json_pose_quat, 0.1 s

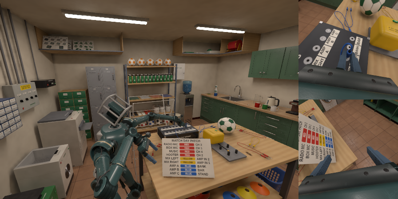R 412 -198 333, 72 7 -70, 10 -100 -1, 110. L 652 660 146, 63 46 -62, 59 -81 -1, 13. Base. Camera 537 -875 862, -22 95 -23, 97 22 -1
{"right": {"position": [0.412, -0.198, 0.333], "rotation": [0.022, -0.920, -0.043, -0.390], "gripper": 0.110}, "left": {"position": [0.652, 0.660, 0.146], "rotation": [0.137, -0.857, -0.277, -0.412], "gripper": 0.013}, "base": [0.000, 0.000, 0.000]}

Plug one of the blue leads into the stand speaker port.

{"left": {"position": [0.652, 0.660, 0.144], "gripper": 0.000}}
